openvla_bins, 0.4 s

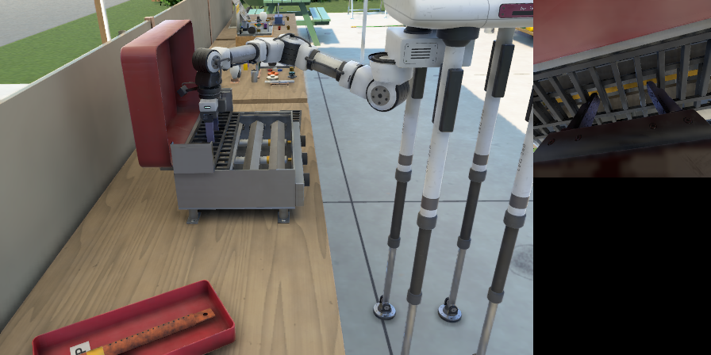R -161 -127 1372, 2 89 45, 3 -45 89, 83. Base. Camera 674, -3 -89 -45

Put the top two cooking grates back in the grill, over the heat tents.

130 128 128 128 128 128 140 128 128 128
